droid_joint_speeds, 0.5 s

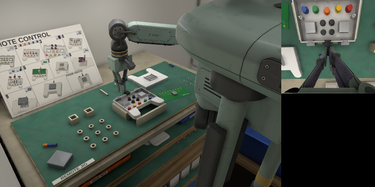R joints 49 100 -77 113 -75 99 -120, 656 67 66, 0 -1 -100, -12 99 -1, 5. Torso joints 583. Base. Camera -83 432 551, 72 -44 -53, -53 -85 -1

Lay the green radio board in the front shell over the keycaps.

[0.00, 0.00, -0.01, 0.00, -0.01, 0.00, 0.00, 0.83, 0.000, 0.000, 0.000, 0.000]
